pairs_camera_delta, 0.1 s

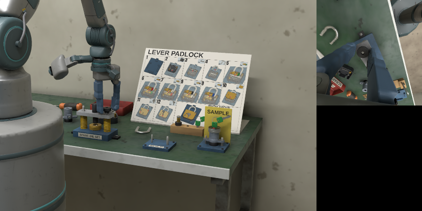R -189 12 1631, -1 97 25, -90 10 -43, 36. Base. Camera 518, 1 -97 -25

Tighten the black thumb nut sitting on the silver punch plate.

position x=+6 y=+2 z=-7 rotation rx=+0.4 ry=-30.5 rz=-7.7
